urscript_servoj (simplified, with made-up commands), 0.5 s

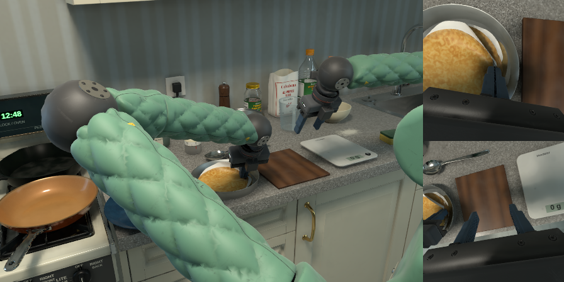R joints -29 113 56 136 -88 88 82, 568 -342 155, 46 -16 -88, -34 -94 0, 60. L joints 123 15 -111 114 -96 56 74, 674 -172 26, 43 -25 -87, -49 -87 0, 1. Torso joints 470. Base. Camera -19 564 561, 69 -61 -39, -67 -74 -4
right: servoj([-0.5006, 1.9689, 0.9720, 2.3665, -1.5290, 1.5300, 1.4288])
right: rq_move(117)
left: servoj([2.1382, 0.2667, -1.9392, 1.9920, -1.6719, 0.9729, 1.2867])
left: rq_move(252)
set_torso([0.470])
set_base([0.000, 0.000, 0.0000])

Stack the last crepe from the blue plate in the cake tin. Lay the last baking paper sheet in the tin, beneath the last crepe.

right: servoj([-0.5002, 1.9687, 0.9721, 2.3674, -1.5290, 1.5303, 1.4295])
left: servoj([2.1652, 0.2731, -1.9236, 1.9827, -1.6247, 0.9835, 1.2556])
left: rq_move(203)
set_base([0.000, 0.000, -0.0001])
